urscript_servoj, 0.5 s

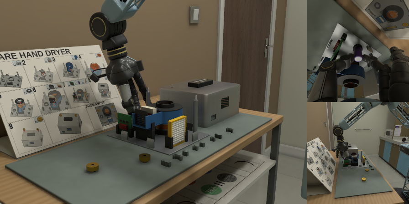R joints -5 48 1 83 -13 61 61, 785 20 71, -17 -21 -96, 68 -73 4, 18, tips 0 -21 174, 30 99 175, 0 21 177, -30 95 176. Torso joints 521. Camera 14 625 339, 73 -64 -24, -66 -75 -1
servoj([-0.0931, 0.8324, 0.0118, 1.4496, -0.2309, 1.0636, 1.0614])
rq_move(225)
set_thumb([0.000, -0.021, 0.174])
set_index([0.030, 0.099, 0.175])
set_middle([0.000, 0.021, 0.177])
set_ring([-0.030, 0.095, 0.176])
set_torso([0.521])

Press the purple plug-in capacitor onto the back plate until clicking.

servoj([-0.0937, 0.8522, 0.0093, 1.4505, -0.2312, 1.0442, 1.0636])
rq_move(249)
set_thumb([0.000, 0.014, 0.155])
set_middle([0.000, -0.033, 0.142])
set_ring([-0.030, 0.095, 0.177])
